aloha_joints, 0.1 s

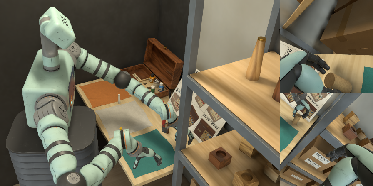R joints 34 81 -44 136 64 -73 81, 400 -260 202, 0 0 -100, 99 17 0, 81, tips 13 -10 103, 18 89 104, 3 90 105. L joints 62 12 -59 52 46 -61 64, 609 -1 66, 0 0 -100, -98 20 0, 46, tips 13 -10 104, 18 -69 105, 3 -69 105. Torso joints 296. Base. Camera 313 -1149 1218, 5 81 -59, 100 -6 0
[1.085, 0.205, -1.034, 0.908, 0.805, -1.060, 1.110, 0.57, 0.013, -0.010, 0.104, 0.018, -0.069, 0.105, 0.003, -0.069, 0.105, 0.597, 1.414, -0.763, 2.365, 1.109, -1.282, 1.422, 1.00, 0.013, -0.010, 0.103, 0.018, 0.089, 0.104, 0.003, 0.090, 0.105, 0.296, 0.000, 0.000, 0.000]

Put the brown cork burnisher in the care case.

[1.082, 0.210, -1.035, 0.920, 0.804, -1.067, 1.116, 0.49, 0.013, -0.016, 0.104, 0.018, -0.064, 0.105, 0.003, -0.064, 0.105, 0.597, 1.414, -0.763, 2.365, 1.109, -1.282, 1.422, 1.00, 0.013, -0.010, 0.103, 0.018, 0.089, 0.104, 0.003, 0.090, 0.105, 0.296, 0.000, 0.000, -0.001]
